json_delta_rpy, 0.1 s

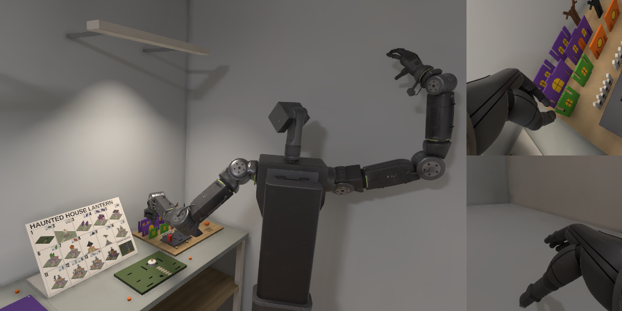R 127 -360 960, 96 28 -6, -8 45 89, 81, tips 13 -10 103, 18 89 104, 3 90 105, -11 90 102, -24 88 86. L 257 677 119, 0 7 -100, -82 -57 -4, 2, tips 13 -28 104, 14 -49 104, 5 -37 62, -8 -34 55, -18 -33 50. Base. Camera -1123 108 818, 97 11 -21, 12 -99 6

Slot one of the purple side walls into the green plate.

{"right": {"position": {"x": 0.4, "y": 0.2, "z": 0.0}}, "left": {"position": {"x": 23.1, "y": 5.4, "z": 0.2}, "rotation": {"roll": 0.4, "pitch": 0.1, "yaw": 3.4}, "grip": 0.08}}
